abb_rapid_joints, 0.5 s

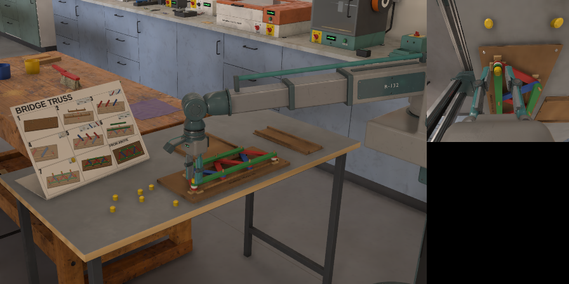R joints -59 85 157 157 0 -85 -31, 447 661 65, 0 0 -100, 100 0 0, 30. Torso joints 671. Base. Camera -697 1589 790, 69 -61 -38, -66 -75 1
MoveAbsJ [-59.0,85.0,156.8,157.3,-0.1,-84.8,-31.0], vmax, fine, tool0;
g_MoveTo 29.6;
Set_torso [670.7];
Set_base [0.0,0.0,0.0];

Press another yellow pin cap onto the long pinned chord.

MoveAbsJ [-59.1,86.1,156.3,156.7,-0.2,-86.0,-31.0], vmax, fine, tool0;
g_MoveTo 30.0;
Set_base [0.0,0.1,0.0];
